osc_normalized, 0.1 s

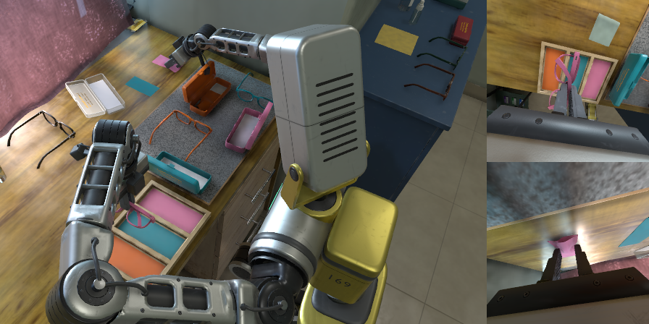R 662 -491 17, 65 -5 -76, 8 100 0, 26. L 399 121 171, 0 0 -100, -8 -100 0, 6. Base. Camera 33 500 961, 19 -59 -78, -90 -42 10

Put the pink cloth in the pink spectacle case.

[0.005, 0.001, 0.000, 0.004, 0.000, -0.001, 0.63, 0.000, 0.000, 0.000, 0.000, 0.000, 0.000, 1.00, 0.000, 0.000, 0.000]
